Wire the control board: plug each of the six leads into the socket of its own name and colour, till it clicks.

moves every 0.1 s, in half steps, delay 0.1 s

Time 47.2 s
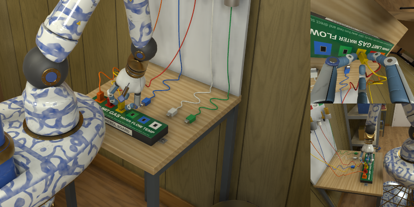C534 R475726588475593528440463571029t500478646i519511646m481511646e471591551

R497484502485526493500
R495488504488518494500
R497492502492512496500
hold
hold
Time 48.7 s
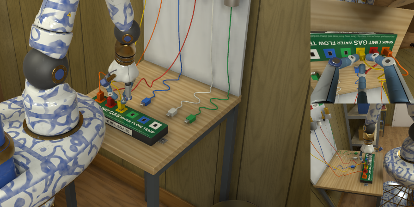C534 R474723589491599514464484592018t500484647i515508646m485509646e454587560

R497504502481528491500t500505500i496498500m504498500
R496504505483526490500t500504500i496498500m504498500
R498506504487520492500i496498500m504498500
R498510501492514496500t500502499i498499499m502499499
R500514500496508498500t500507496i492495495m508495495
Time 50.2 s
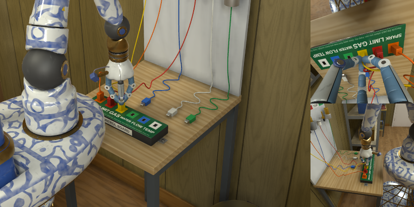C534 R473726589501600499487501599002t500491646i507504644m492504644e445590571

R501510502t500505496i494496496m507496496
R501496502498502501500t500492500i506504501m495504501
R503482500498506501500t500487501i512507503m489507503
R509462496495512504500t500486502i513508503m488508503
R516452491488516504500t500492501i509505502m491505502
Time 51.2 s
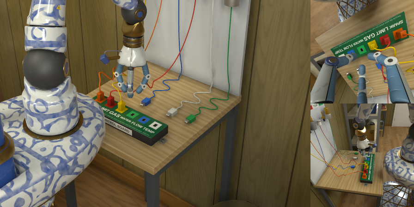C534 R487715583493599484511516598030t500477646i520511646m480511647e445591573

R599502463484522505500
R598504471484522505500i499500500
R593508485482524503500
R585514505482526503500e559574551
R578520523481528504500
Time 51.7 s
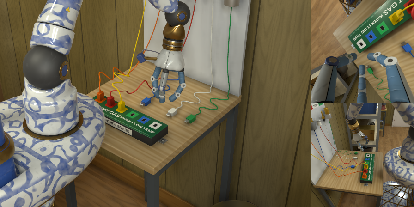C534 R512715575484594471531533589030t500477646i520511646m480511647e462606584

R571526537481528504500
R565532542484528505500
R551542537484526505500
R537552530485522503500
R521554522490516503500
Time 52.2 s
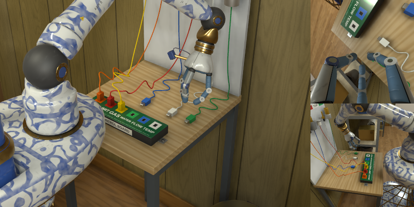C534 R528722583471588462548548573030t500477646i519511646m480511647e477627592

R511548512494512502500
R505534506497508500500
R502518503499504498500
R500506503
hold
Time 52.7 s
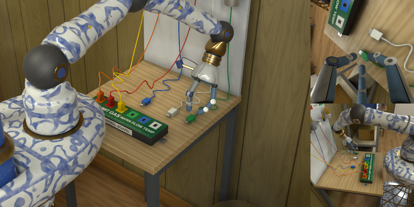C534 R531733587466584459555554564030t500477646i519511646m480511647e483641592

R500500500
hold
hold
R499504498
R496510498
R496514498501500502500
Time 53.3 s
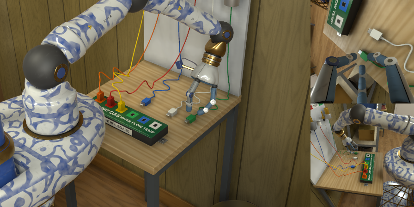C534 R530734587466585459555553565030t500477646i519511646m480511647e483641593

R496518498
R498518497
R499514498
R500510500
hold
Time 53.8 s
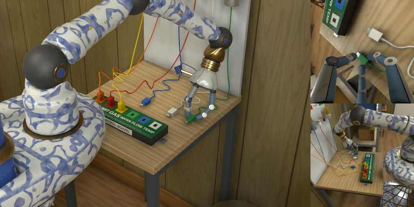C534 R530738586465585459554553565030t500477646i519511646m480511647e484643593

hold
R499500498
hold
hold
Rt500510500i493496501m508495500
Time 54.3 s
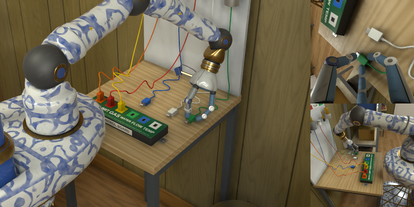C534 R530739586466585459554553565030t500477646i519511646m480511647e484643593

Rt500511500i485491492m515491492
Ri485491492m516491492
Rt500504500i484492491m516493491
Rt500504500i483496491m518497491
Rt500506499i482498491m519499491
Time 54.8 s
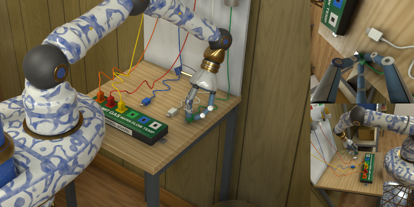C534 R530739586466585459554553565015t500486647i515505645m484505645e484643593

Rt500508498
Rt500508497i482497491
Rt500506496m518497490
hold
hold
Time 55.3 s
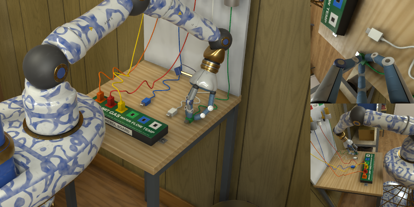C534 R530739586465585459554553565012t500492645i515507645m485507645e484643593

hold
R500492500504496499500e492490503
R500484500508492501500e491482501
R499474498516488501500
R500468497521482502500
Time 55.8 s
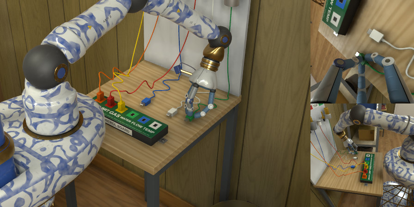C534 R530736586467587463550549571011t500492645i515507645m485507645e483639592

R501460494525478504500
R500456493528478504500
R497452492528478504500
R494452492528476504500
R486458491528476504500
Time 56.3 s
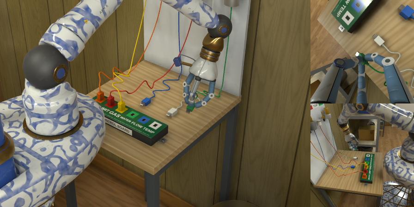C534 R529725585470593478534532588011t500492645i515507645m485507645e481625587

R476468490528476504500
R466480490528476504500
R457490489528478504500
R455494488528478504500
R455494488528476504500
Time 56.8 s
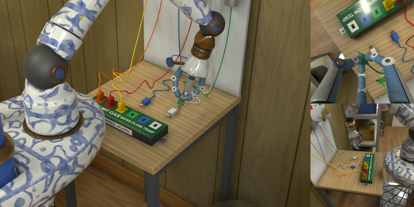C534 R519719583469595498510505599011t500492645i515507645m485507645e478607573

R455494488528476504500e493466463
R456494490528476504500e496472464
R454494491529476506500e499474461
R455494488529478506500e501478460
R454496491528478504500
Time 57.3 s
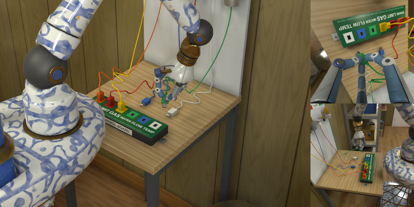C534 R507718580464592516488478597011t500492645i515507645m485507645e477599563

R453500492528476504500
R449502495529476506500
R449504498531476505500
R447506499530476503500
R449506498528476504500
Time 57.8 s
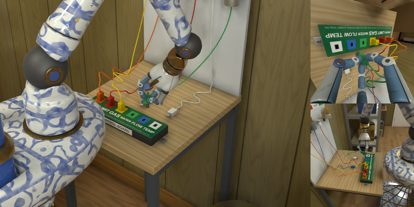C534 R493719580456584531469453582011t500492645i515507645m485507645e479597554

R457506499528476504500
R467508502528476504500
R480512502528476504500
R491514504528478504500
R500518503525480504500
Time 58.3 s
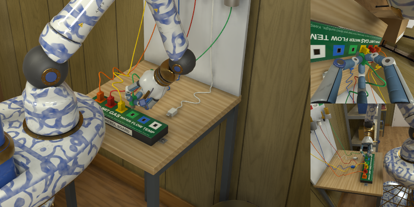C534 R485721580445573541455433559011t500492645i515507645m485507645e487601550

R500520503522482504500
R501520502517488503500
R501514502510492500500
R501508502504496499500
hold
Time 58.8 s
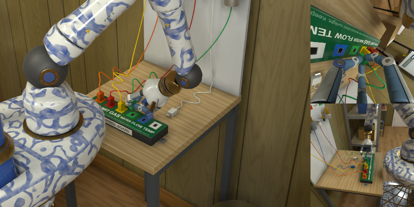C534 R485725581439566543451425545011t500492645i515507645m485507645e494608549

hold
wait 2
R499504498504500505500
R499508498506500508500
R502510499507500510500
R502512499506500508500
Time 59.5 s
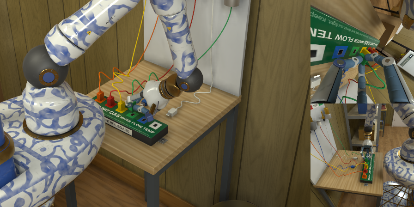C534 R485726581436562545454422542011t500492645i515507645m485507645e497612548

R500510500505500506500
R502508499
R502506503e507506490
R504504505500500497500e505502484
R501506502504500495500t500492504e505502479
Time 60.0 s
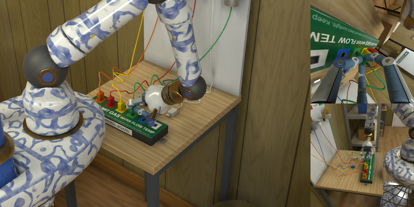C534 R485728581434558547457419540011t500493644i515508645m485507645e500615546

R498508497506502491500t500487505e504498475
R495508496503500483500t500483506i482493490e496484474
R493508497495500476500t500496501i481493490e482470476
R494506499487500475500t500505498m516496492e475466483
R497506500485500479500t500512496m517497492
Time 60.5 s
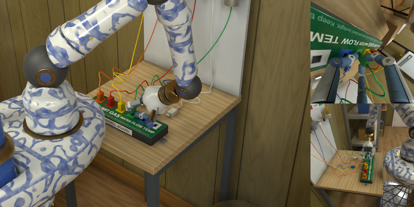C534 R485730580442567547447425540018t500481649i516507644m486506644e498610539

R498506501489500485500t500506498e484482499
hold
hold
hold
hold
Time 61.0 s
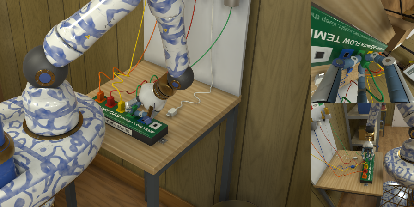C534 R485730580448574543441432544013t500489647i516506644m485506644e496607539

Ri481496491
hold
hold
hold
R498500501
R500496503e500498493
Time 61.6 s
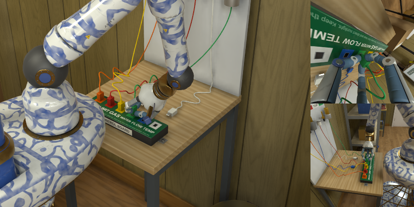C534 R485730580448574543441433544014t500488647i516506644m485506644e496607539

R498492504496500498500e494490492
R498488501491500494500e483482500
R497488502486500491500
R497488502483500490500
R497492502484500492500
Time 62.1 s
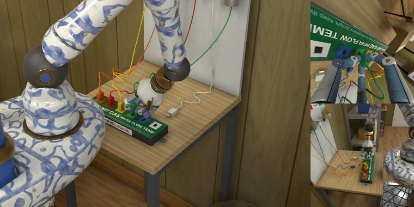C534 R484728581453581536437441550014t500488647i515506644m485506644e490602541

R497494502487500492500
R498496501492500496500
hold
hold
R501504502498498497500
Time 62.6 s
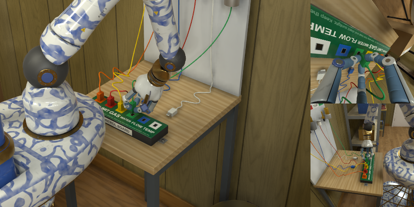C534 R484727581455584530435446554014t500488647i515506644m485506644e487599544

R501506504496498495500
R500508503498498497500
R501508502
R502506503
R504504505
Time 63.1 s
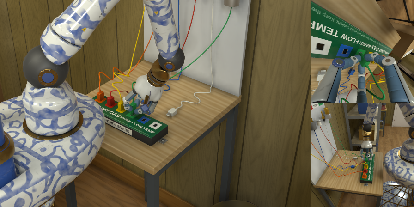C534 R484729581457586528433449554014t500488647i515506644m485506644e487600545

R501504502505500496500
R498508497507500493500
R495512494509500491500
R496514495508500494500
hold
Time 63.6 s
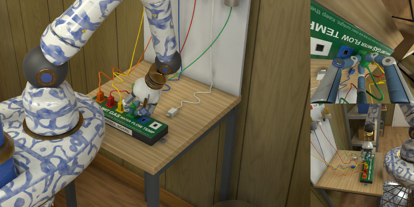C534 R484731581461586533431449550014t500488647i515507644m485506644e489601542

hold
hold
R498506501496500495500t500493500i502503503m499504503
R498504501494500492500t500490500i505505503m495506503
R497504502491500487500i506505503m495507503
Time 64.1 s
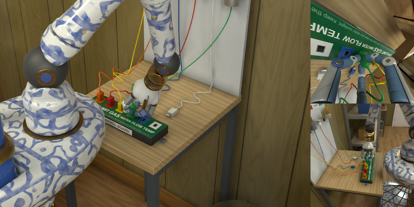C534 R484731581463587532429452551020t500484646i517509646m483509646e488600542

R498500501487502482500t500493501i504505502
R497496500484506482500t500492502i501501501m499501501
R496492501483510483500t500492502i499499500m501499500
R496486501484516485500i499498499m501498499
R497482502485522489500t500499500i499499499
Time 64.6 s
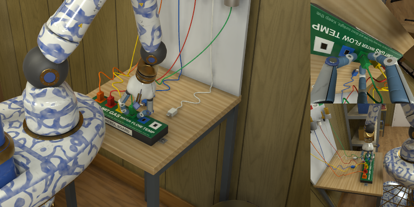C534 R484730581479595521427470562031t500475647i520511647m480512647e477593549

R497480502487528492500t500502499
R496478501488530497500t500503500
R497478500489530495500t500502500
R496480501489526495500
R496486501492520499500
